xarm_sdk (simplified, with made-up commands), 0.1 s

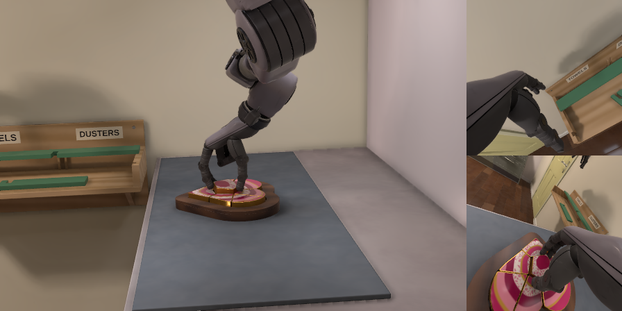R 284 -302 54, 0 0 -100, 49 87 0, 46, tips 15 14 125, 23 75 125, 5 76 125, -12 42 57, -28 39 52. L 592 425 264, 0 0 -100, -100 0 0, 96, tips 15 12 123, 26 -105 124, 5 -106 125, -16 -106 122, -40 -102 103. Camera -958 -253 404, 97 -5 -23, -6 -100 -4
right.set_servo_cartesian([283.9, -301.8, 54.2, 179.9, -0.2, 150.5])
right.set_gripper_position(411)
right.move_thumb(14.9, 14.4, 124.8)
right.move_index(23.1, 75.5, 125.3)
right.move_middle(5.0, 76.1, 124.7)
right.move_ring(-11.7, 42.1, 57.4)
right.move_little(-27.5, 39.2, 52.3)
left.set_servo_cartesian([592.1, 424.8, 263.6, -180.0, 0.0, -89.9])
left.set_gripper_position(850)
left.move_thumb(15.0, 11.9, 123.1)
left.move_index(25.9, -105.4, 124.4)
left.move_middle(5.0, -106.2, 125.3)
left.move_ring(-16.1, -106.3, 121.7)
left.move_little(-39.7, -102.0, 103.2)

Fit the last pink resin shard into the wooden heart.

right.set_servo_cartesian([284.0, -301.8, 53.9, 180.0, -0.2, 150.5])
right.set_gripper_position(423)
right.move_thumb(14.9, 13.4, 124.8)
right.move_index(23.1, 76.4, 125.2)
right.move_middle(5.0, 77.1, 124.7)
right.move_ring(-11.5, 41.3, 58.0)
right.move_little(-27.1, 38.5, 52.9)
left.set_servo_cartesian([592.1, 424.9, 263.8, -180.0, 0.0, -89.9])
